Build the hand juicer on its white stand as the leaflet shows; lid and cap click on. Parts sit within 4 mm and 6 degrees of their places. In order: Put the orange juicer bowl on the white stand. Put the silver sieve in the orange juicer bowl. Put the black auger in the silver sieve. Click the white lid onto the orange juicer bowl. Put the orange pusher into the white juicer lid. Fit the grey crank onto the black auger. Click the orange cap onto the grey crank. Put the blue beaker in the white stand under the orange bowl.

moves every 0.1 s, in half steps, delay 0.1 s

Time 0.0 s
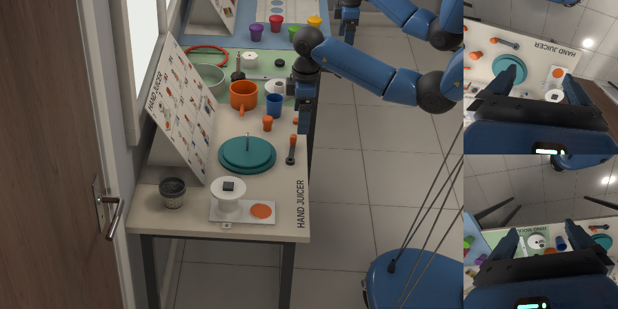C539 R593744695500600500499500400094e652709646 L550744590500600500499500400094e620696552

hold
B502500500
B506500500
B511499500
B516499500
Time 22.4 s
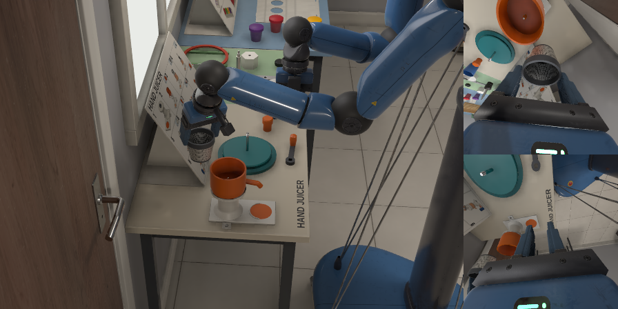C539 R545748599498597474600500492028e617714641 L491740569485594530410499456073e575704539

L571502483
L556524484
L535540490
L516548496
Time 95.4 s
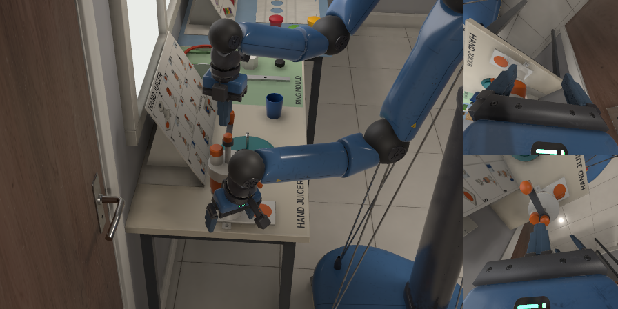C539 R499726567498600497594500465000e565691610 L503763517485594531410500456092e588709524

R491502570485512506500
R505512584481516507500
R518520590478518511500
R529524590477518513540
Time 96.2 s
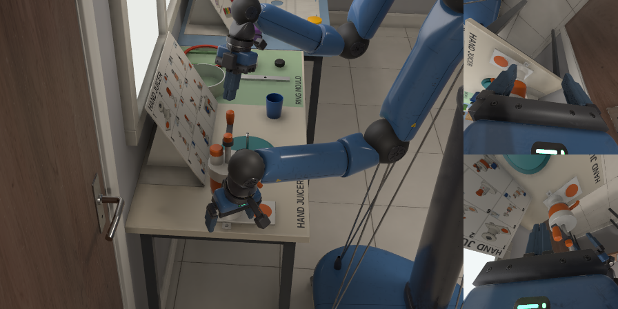C539 R505733603479593469582500443016e593710637 L503763518485594531410500456092e588709524

R538530584481520516540
R540530585481520516540
R540532585482518516528
R540534585486516514500
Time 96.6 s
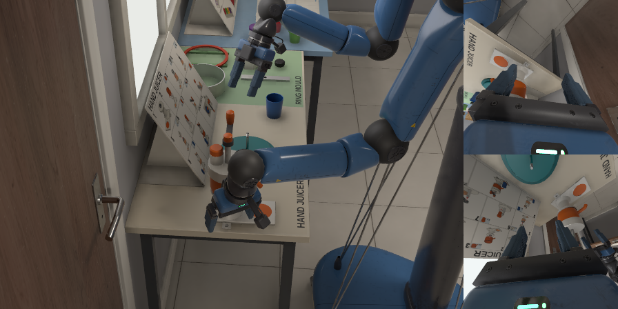C539 R514741624460582459571500430080e615714641 L503763518485594531410500456092e588709524

R540534585490512513500
R540536585493510509500
R540540585
R540542585
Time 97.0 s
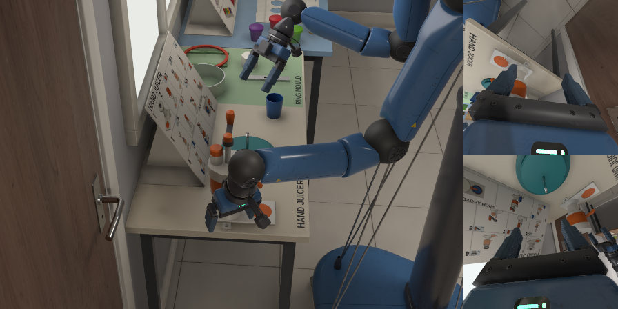C539 R522748641451576457566500425080e625713637 L503763518485594531410500456092e588709524

R538544586
R538546586
R536550585
R535556583
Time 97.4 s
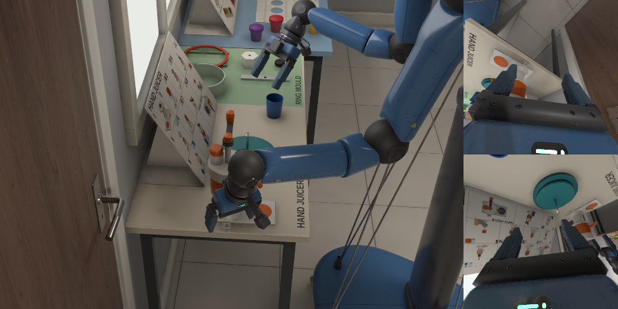C539 R531758660451576458566500425080e622714636 L503763518485594531410500456092e588709524

R529562574
R523564564
R515562544
R507554523
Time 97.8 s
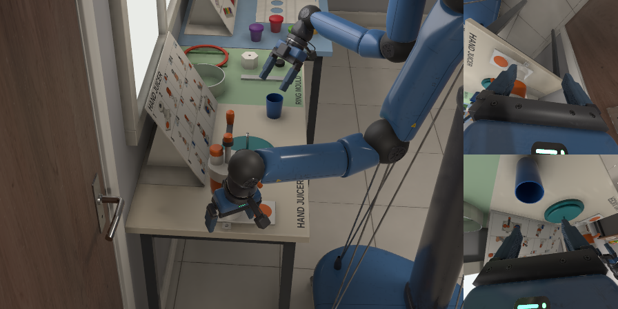C539 R537773676451576457566500425080e617714641 L503763518485594531410500456092e588709524

R504532509
hold
hold
hold
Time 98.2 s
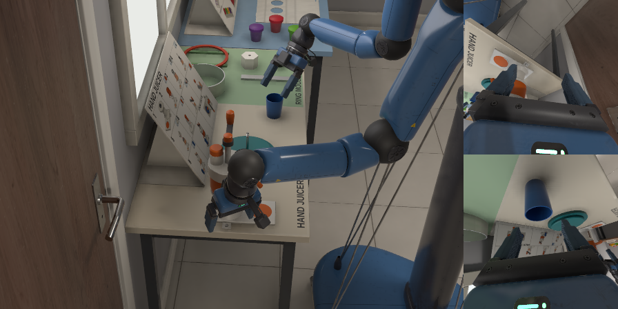C539 R538777677452577458566500425080e616714642 L503763518485594531410500456092e588709524

R500516500
R500534500
R500542500
R500542500
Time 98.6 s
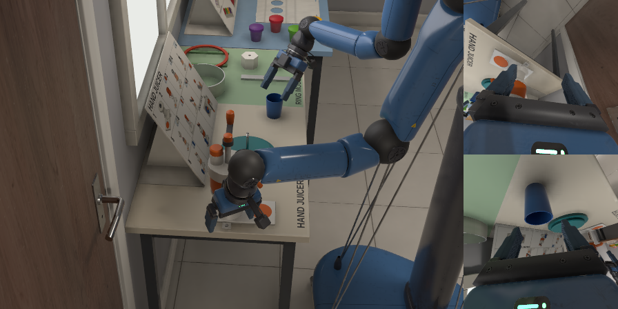C539 R538783677452577458566500425080e615714643 L503763518485594531410500456092e588709524

R502534499
R502524499
R500512500
hold
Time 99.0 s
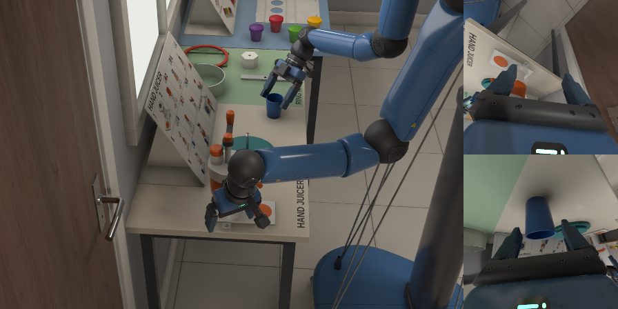C539 R538789677452577458566500425080e614714645 L503763518485594531410500456092e588709524

hold
R502500499500500500467
hold
hold
hold
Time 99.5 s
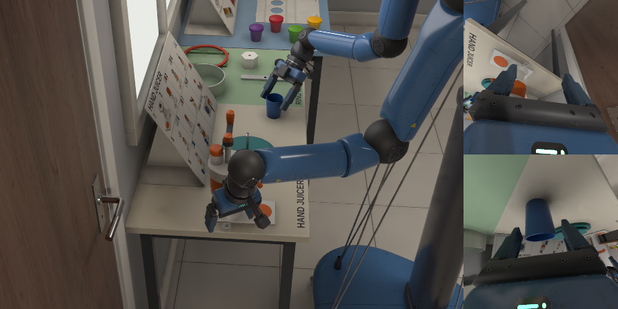C539 R538789677452577458566500425073e614714645 L503763518485594531410500456092e588709524

hold
hold
hold
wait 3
R499478498
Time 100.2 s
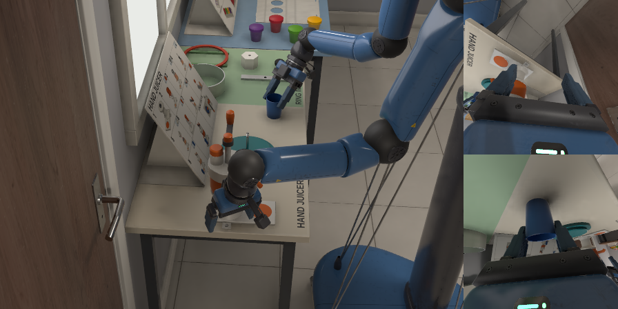C539 R538789677452577458566500425054e614714645 L503763518485594531410500456092e588709524

R497456493
R492452475
R488456453
R483462429
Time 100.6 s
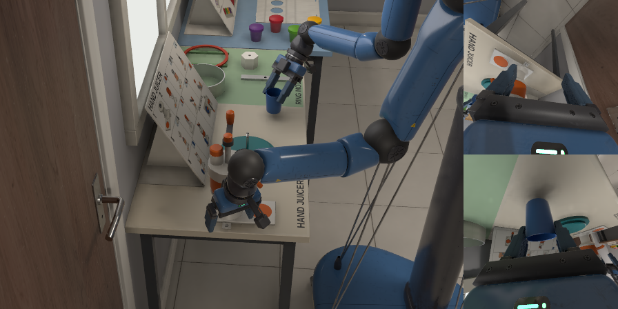C539 R536779671452577458566500425054e618714640 L503763518485594531410500456092e588709524

R477472410
R475482400
R478490397
R484494394
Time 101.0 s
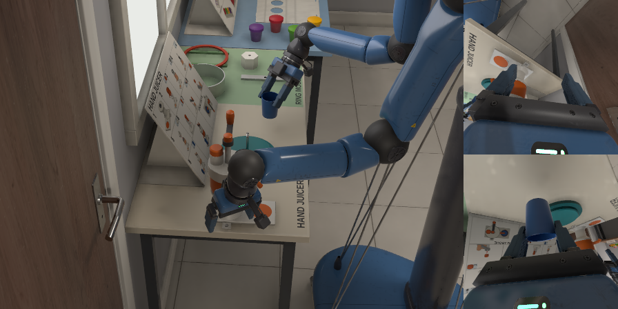C539 R532775653452577458566500425054e627713635 L503763518485594531410500456092e588709524

R488496395
R493498395
R499500393
R502504392
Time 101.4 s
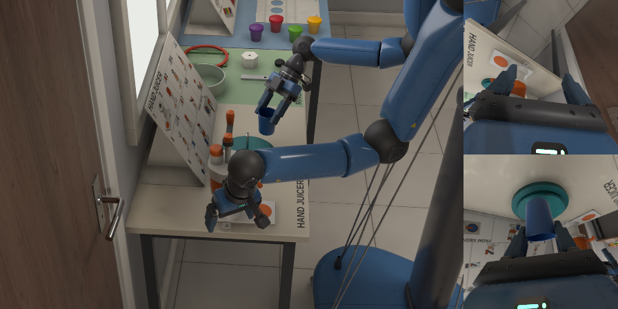C539 R530774630452577458566500425054e635712638 L503763518485594531410500456092e588709524

R500508392
R498514393498500501500
R497518394
R493520395
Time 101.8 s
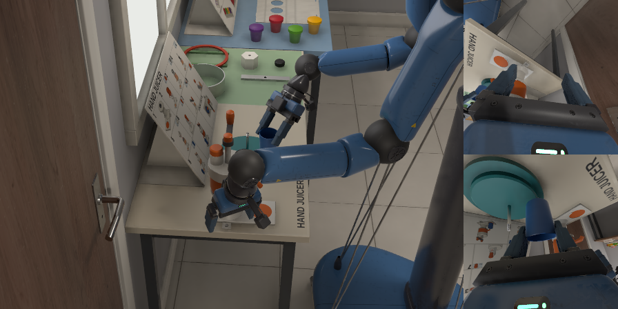C539 R530777606451577458565500424054e634712644 L503763518485594531410500456092e588709524

R489520397
R488522399
R487520406
R489518423
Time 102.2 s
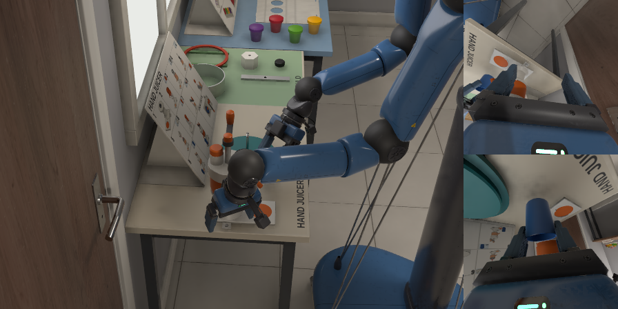C539 R527781584451577458565500424054e622714644 L503763518485594531410500456092e588709524

R492514443
R497508471
R499502492
R500498500498500501500
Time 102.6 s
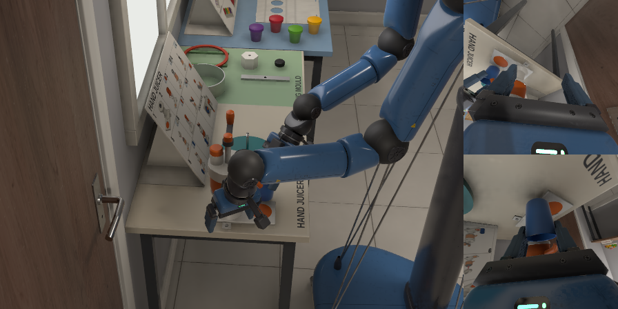C539 R526784573451577458566500424054e617714641 L503763517485594531410500456092e588709524

hold
hold
hold
hold
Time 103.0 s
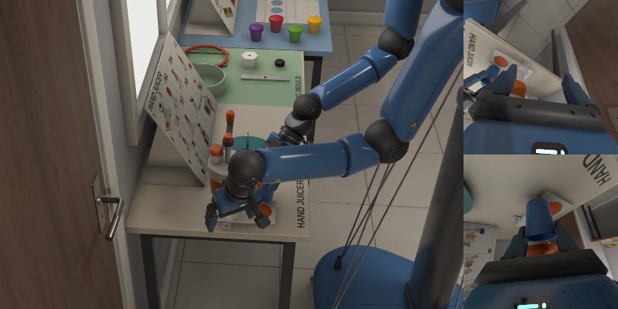C539 R526784574451576457566500424054e618714641 L503763518485594531410500456092e588709524

R496500484
R492500469
R490500459
R489500457
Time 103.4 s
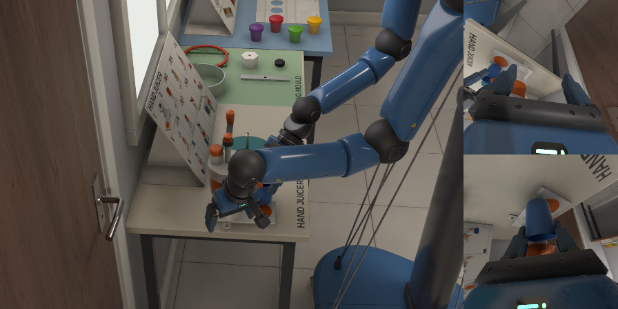C539 R524784568451576457565500424054e614714638 L503763518485594531410500456092e588709524

R492504462
R493508472
R497512486
R499512496
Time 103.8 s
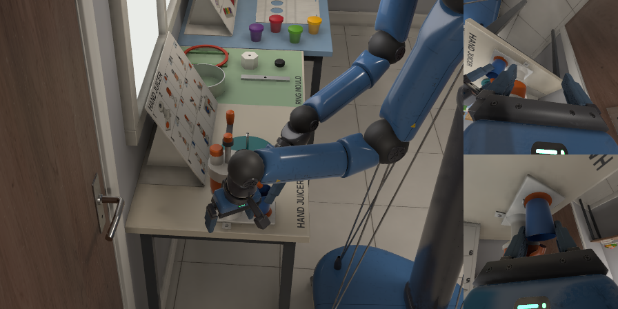C539 R523786562451576457565500424054e609713634 L503763517485594531410500456092e588709524

R500508500
hold
hold
R501500502500500500520
hold
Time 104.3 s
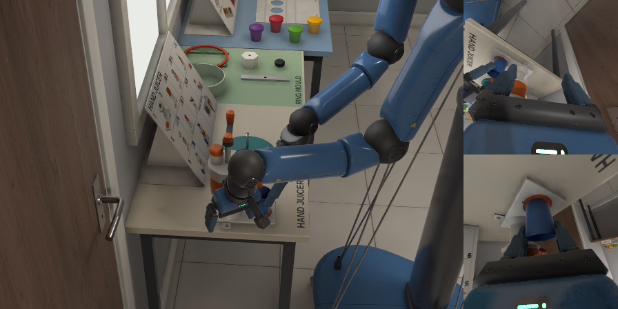C539 R523787562451576457566500424054e609713634 L503763518485594531410500456092e588709524

hold
hold
hold
hold
R517494504
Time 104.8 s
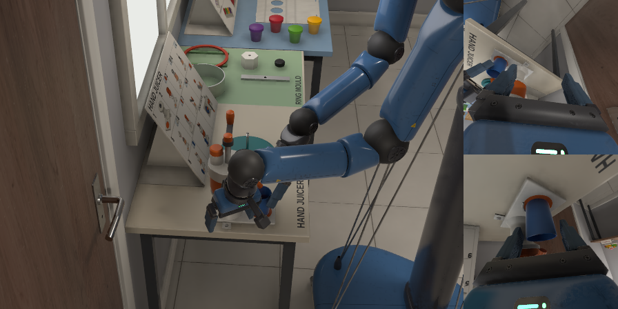C539 R523787562451576457566500424074e609713634 L503763518485594531410500456092e588709524

R530486510
R531482513
R527478515501500502520
R532470520
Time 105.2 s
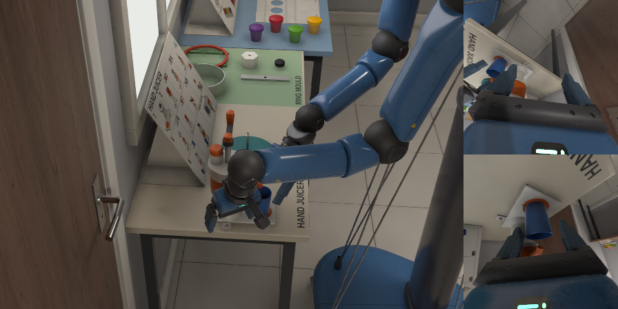C539 R528784564451576457565500424074e615714639 L503763518485594531410500456092e588709524

R533460519
R532450511
R529446503
R523452497
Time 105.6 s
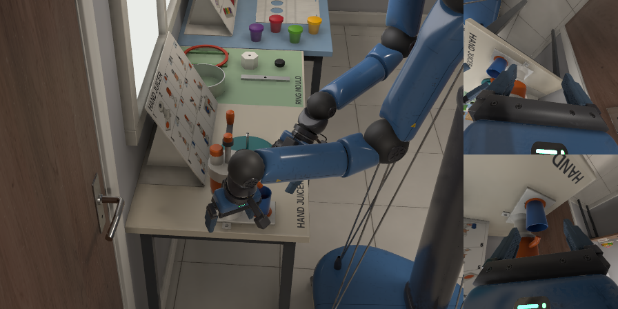C539 R535774567451576458565500424094e623714646 L503763518485594531410500456092e588709524

R514464497
R508482499
R502494499
hold
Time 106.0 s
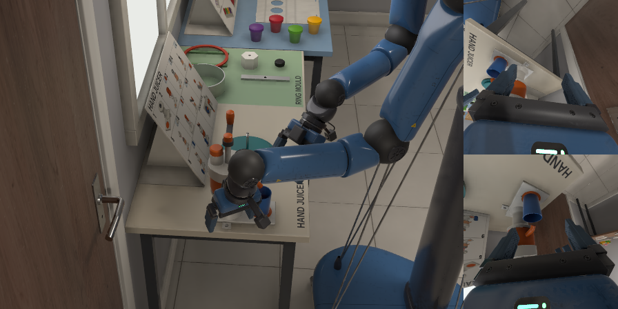C539 R538768567451576458565500424094e624713647 L503763518485594531410500456092e588709524

hold
hold
hold
hold
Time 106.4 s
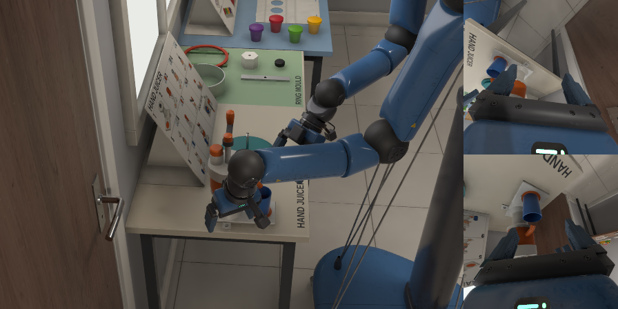C539 R538768567451576458565500424094e624713647 L503763518485594531410500456092e588709524

hold
hold
hold
hold
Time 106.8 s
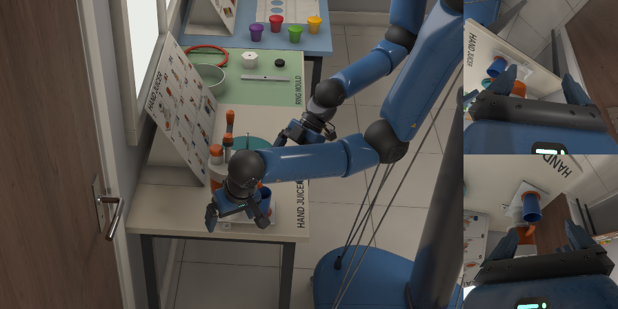C539 R538768567451576458565500424094e624713647 L503763518485594531410500456092e588709524

done
